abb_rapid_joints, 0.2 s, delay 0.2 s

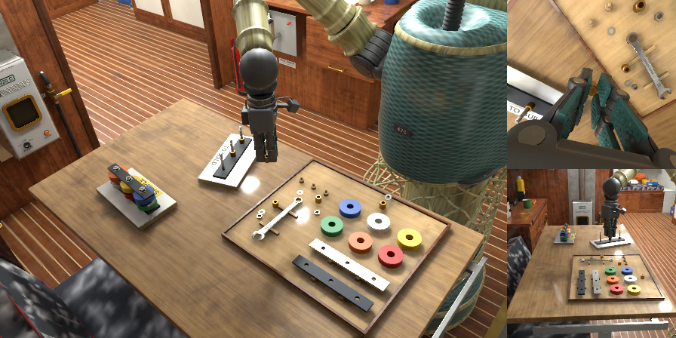R joints 147 31 44 116 -48 -66 103, 615 -104 976, 0 1 -100, 73 68 1, 11. Torso joints 454. Camera 1128 587 1653, -43 -63 -64, -78 62 -9
MoveAbsJ [147.2,30.6,44.4,115.8,-48.0,-66.4,103.0], vmax, fine, tool0;
g_MoveTo 10.9;
Set_torso [454.0];

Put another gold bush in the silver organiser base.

MoveAbsJ [147.1,37.9,39.4,111.5,-52.2,-70.8,94.1], vmax, fine, tool0;
g_MoveTo 8.2;
